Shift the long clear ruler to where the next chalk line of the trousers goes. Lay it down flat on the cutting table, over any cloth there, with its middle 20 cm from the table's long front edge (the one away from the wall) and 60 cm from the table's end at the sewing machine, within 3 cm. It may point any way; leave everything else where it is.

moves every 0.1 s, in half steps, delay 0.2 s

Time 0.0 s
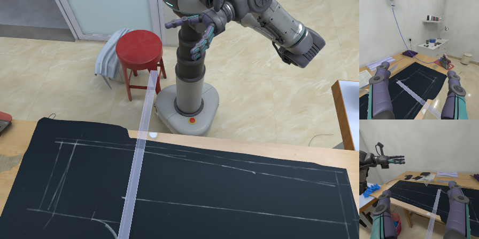C563 R468593392532507406405503468083t500450596i508549597m492549597e437577484 L505588344416514448449508585083t500550596i508451597m492451597e582619367

hold
L492508497494500498500t500496500i500504500m500504500
L481520491484498495500t500493500i500507500m500507500
L471538489474498491500t500490500i500510500m500510500
L463556486468498486500t500489500i500511500m500511500
L459578485463502483500t500491500i500511500m500511500
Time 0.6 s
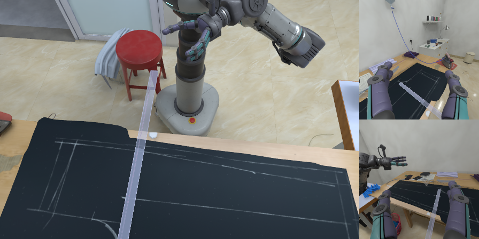C563 R468593392532507406405503468083t500450596i508549597m492549597e437577484 L502590342416511446448516584077t500545596i508456597m492456597e582619367

L459598485460506481500t500493500i500511500m500511500
L464610488459508478500t500495500i500511500m500511500
L469614495460512476500t500495500i500504500m500504500
L474614501462516474500t500494500i500505500m500505500
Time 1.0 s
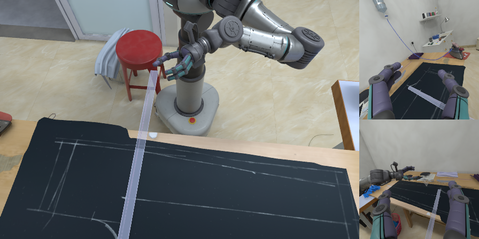C563 R468593392532507406405503468083t500450596i508549597m492549597e437577484 L494608339416507446454545577054t500534596i508469597m492469597e583621368

L479616505464520474500t500493500
L484614505464524474500t500492499i500510498m500510498
L487614508466528472500t500503500i500501500m500501500
L489608515466530472500t500501500
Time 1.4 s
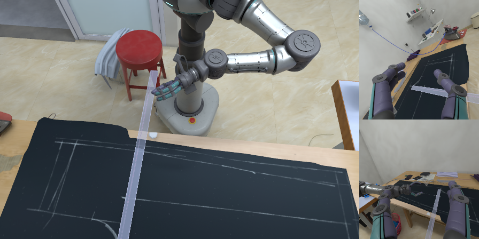C563 R468593392532507406405503468083t500450596i508549597m492549597e437577484 L488636340411510456477573564039t500526596i508476597m492476597e581623366

L493600522466532472500t500496499i500499500m500499500
L498590523467536474500t500497500i500499500m500499500
L502580524472538474500i500499500m500499500e446452463
Re500504500 L503572517472540477500e437458461
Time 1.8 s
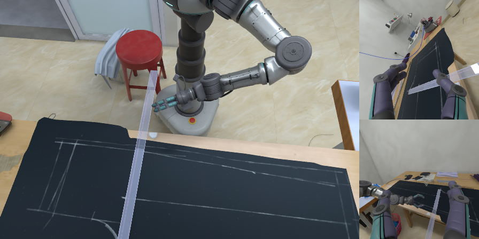C563 R468593392532507406405503468083t500450596i508549597m492549597e437577484 L486655343406518472502587549037t500525596i508477597m492477597e577623363

L502570507473542480500e426470463
L503566502474542481500
L504558501476542482500
L506546499478538486500
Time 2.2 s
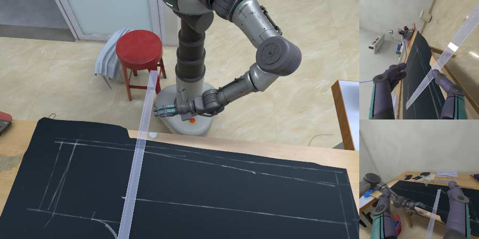C563 R468593392532507406405503468083t500450596i508549597m492549597e437578484 L487673346405532498530593522038t500525596i508476597m492476597e559614353

L506536499483534490500
L506526499486526492500
L504518501489520495500
L503510500495512496500
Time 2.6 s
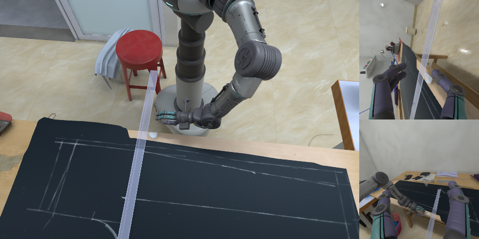C563 R468593392532507406405503468083t500450596i508549597m492549597e437578484 L488681346409540515540591502038t500525596i508476597m492476597e550613351

hold
hold
L499500502
L486512502t500496500i500504500m500504500
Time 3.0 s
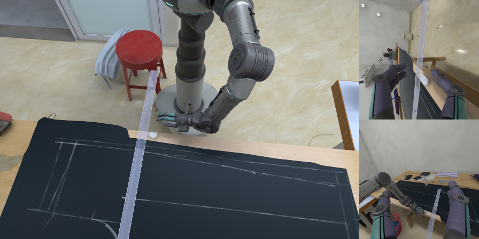C563 R468593392532507406405503468083t500450596i508549597m492549597e437578484 L489683346412542520542591496038t500525596i508476597m492476597e546614351

L472524504t500495500i500505500m500505500
L461530506499502502500t500495500i500505500m500505500
L457530508t500494500i500505500m500505500
L457522508t500494500i500505500m500505500
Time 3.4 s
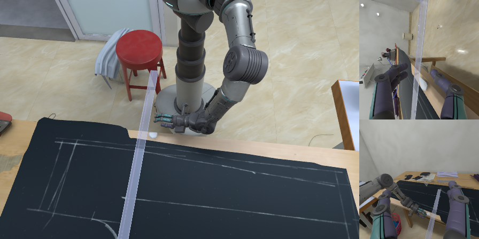C563 R468593392532507406405503468083t500450596i508549597m492549597e437578484 L485686347412542520542591496032t500522596i508479597m492479597e543616350

L461514506t500494500i500505500m500505500
L470508503t500494500i500505500m500505500
L480504503t500494500i500505500m500505500
L489500502t500494500i500505500m500505500
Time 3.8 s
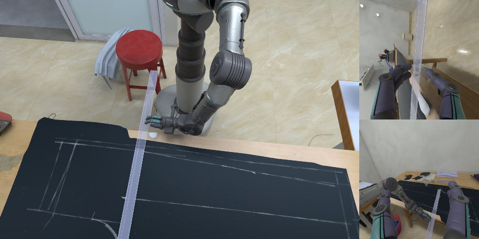C563 R468593392532507406405503468083t500450596i508549597m492549597e437578484 L476690348412542521542591495020t500515596i508484597m492484597e535622351

L497498500t500494500i500505500m500505500
Lt500494500i500505500m500505500
L501496498t500494500i500505500m500505500
L500496500t500494500i500505500m500505500
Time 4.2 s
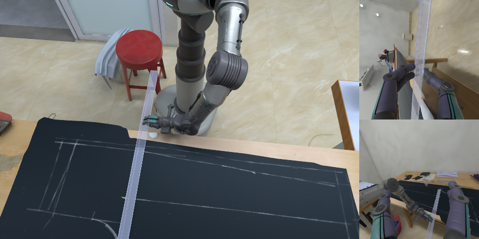C563 R468593392532507406405503468083t500450596i508549597m492549597e437578484 L474690348412542521542591495006t500508597i508490597m492490597e533622351

Li500506500m500506500
L502496501t500499499i500506500m500502500
Lt500492495i500505497m500506497
L500496500t500481487i500512492m500513492
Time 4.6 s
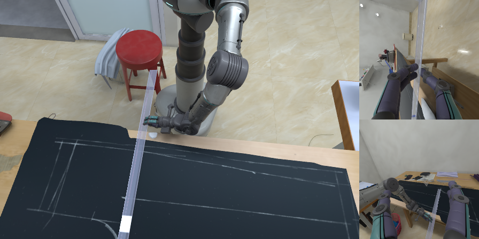C563 R468593392532507406405503468083t500450596i508549597m492549597e437578484 L474690348412542521542591495000t500505598i508494598m492494598e533622351

Lt500473478i500519487m500520487
L500490500497500500500t500473478i500520487m500521487
L500482500494500501500
L500472500493500500500t500475480
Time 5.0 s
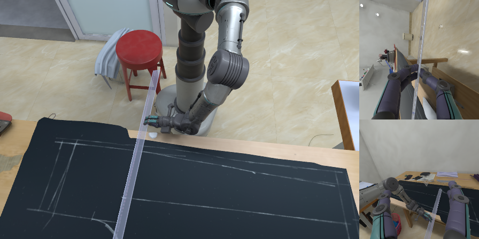C563 R468593392532507406405503468083t500450596i508549597m492549597e437578484 L474689348411542521542591494000t500502595i508495596m492495596e533621351

L500464500493500500500i500521487e525472496
L502458501t500476480i500522486
L502458501
L500464500
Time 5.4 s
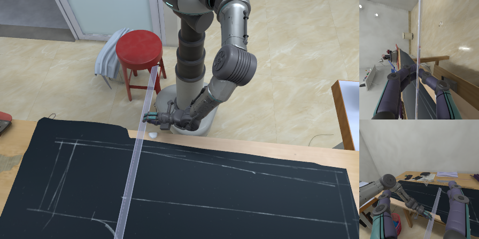C563 R468593392532507406405503468083t500450596i508549597m492549597e437578484 L474682348411543519542590491000t500502595i508494596m492495596e538615350

L500474500
L499486502
hold
L500498500
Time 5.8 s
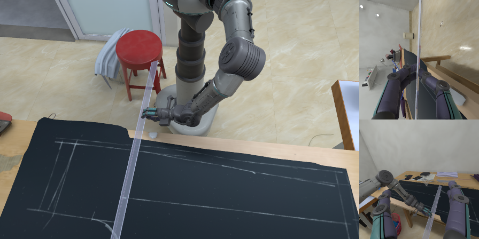C563 R468593392532507406405503468083t500450596i508549597m492549597e437578484 L474676348411543519542590491000t500502595i508494596m492495596e540611351

hold
L503498500
L508498499499492502500
L517496497499484502500
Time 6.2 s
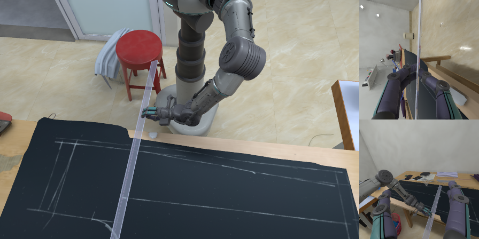C563 R468593392532507406405503468083t500450596i508549597m492549597e437578484 L474676348411543519542590491000t500502595i508494596m492495596e540611351

L526494499500476500500
L531492495500472500500t500476481m500521486
L535492489500468500500
L537492483500464500500
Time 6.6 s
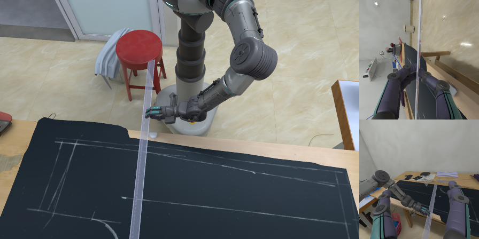C563 R468593392532507406405503468083t500450596i508549597m492549597e437578484 L478675348410542507542591496000t500502595i508494596m492495596e547612351

L540492479500464500500
L538492476500464500500
L538494468500464500500
L539496464500462497500e539512518
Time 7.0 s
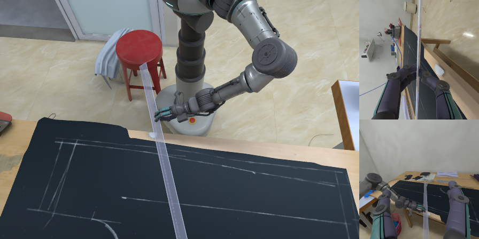C563 R468593392532507406405503468083t500450596i508549597m492549597e437578484 L486674343411542484542591507000t500502595i508494596m492495596e561615354

L539498459501462496500
L540498455501464496500
L537498450504464495500
L536500447506464492500
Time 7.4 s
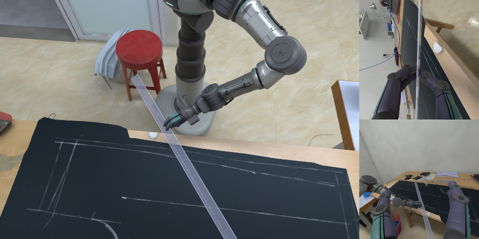C563 R468593392532507406405503468083t500450596i508549597m492549597e437577484 L496673334421544458539590520000t500502595i508494596m492495596e571618359

L536502444507464490500t500477482i500522485
L537504443510466490500
L538506438513466489500
L537508433513466489500e476474485
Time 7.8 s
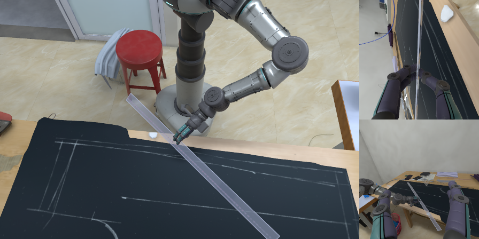C563 R469593392532507406405503468083t500450596i508549597m492549597e437578484 L502673323434550444538587533000t500502595i508494596m492495596e575621361

L535510432514468488500e466464475
L535512429515468489500e453462473
L535514424516468492500e443464473
L535518424516468492500e433474473
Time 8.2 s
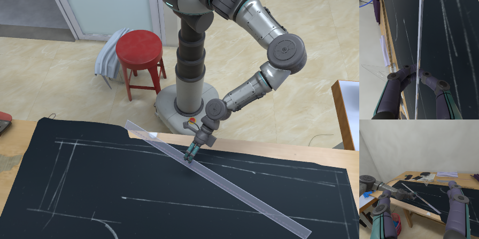C563 R468593392532507406405503468083t500450596i508549597m492549597e437578484 L511676307456562435534578552000t500502595i508495596m492495596e568614357

L533522428516470492500
L530524435515474493500
L521528451511482495500
L514530468507488498500
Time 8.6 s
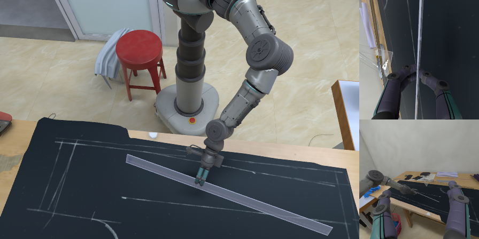C563 R468593392532507406405503468083t500450596i508549597m492549597e437578484 L518680293472571435526570566000t500502595i508494596m492495596e556611353

L506526485
L504518495
L503510500500500500500
hold
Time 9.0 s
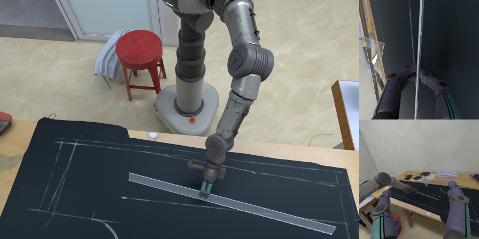C563 R468593392532507406405503468083t500450596i508549597m492549597e437578484 L520686287478574437522567571000t500502595i508495596m492495596e546615351

hold
hold
L499498502t500487493i500512494m500512494
L500494503t500501500i500501500m500501500
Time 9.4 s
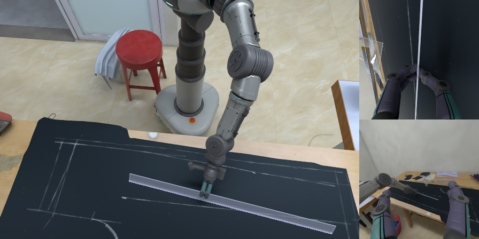C563 R468593392532507406405503468083t500450596i508549597m492549597e437578484 L521687287478574437522567571000t500502595i508495596m492495596e546616351

L499490504i500499500m500499500
L502490507
L503488510t500500499i500499499m500499499
L505490511
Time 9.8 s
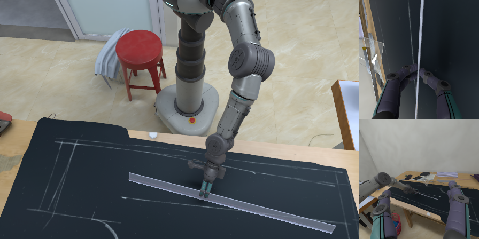C563 R468593392532507406405503468083t500450596i508549597m492549597e437578484 L521685288478574437522567571000t500505596i508493597m492493597e546614351

L503490512t500505500i500495500m500495500
L503488517t500511500i500492500m500492500
L505484521t500514500i500489500m500489500
L505480524503500500500t500513500i500488500m500488500
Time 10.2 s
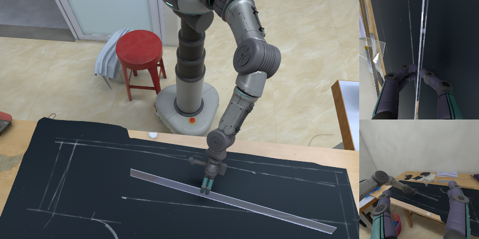C563 R468593392532507406405503468083t500450596i508549597m492549597e437578484 L521683291478574437522567571008t500509596i508489596m492490597e550611351

L507468528506500499500t500512500i500487500m500488500
L505454534510500497500t500511500i500487500m500488500
L507442535516500495500t500512500i500487500m500488500
L510434534521500495500t500512500i500488500m500487500
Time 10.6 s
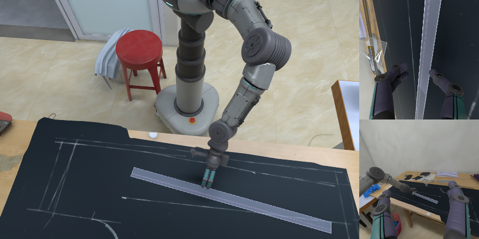C563 R468593392532507406405503468083t500450596i508549597m492549597e437578484 L522678296478576439522565573034t500523596i508477596m492478597e553606353

L510432530521498495500t500509500m500491500
L510436524516498495500i500496500
L507448518511498495500
L503462512506498499500
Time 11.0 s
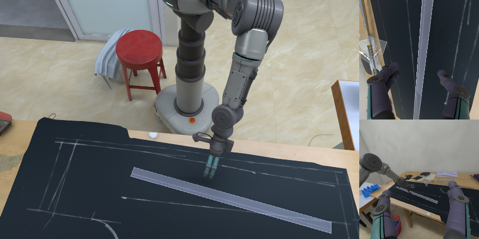C563 R468593392532507406405503468083t500450596i508549597m492549597e437578484 L524663303482585451524552582060t500536596i508464597m492465597e539584360

L502480507
L500492503
hold
L500500500
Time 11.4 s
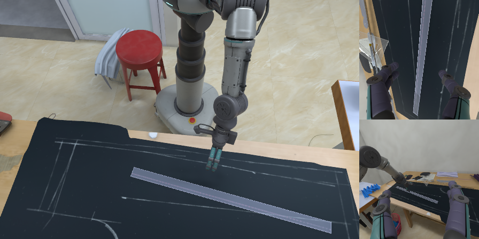C563 R468593392532507406405503468083t500450596i508549597m492549597e437578484 L525658305482586453523550583061t500536596i508464597m492464597e535580363

hold
hold
hold
hold
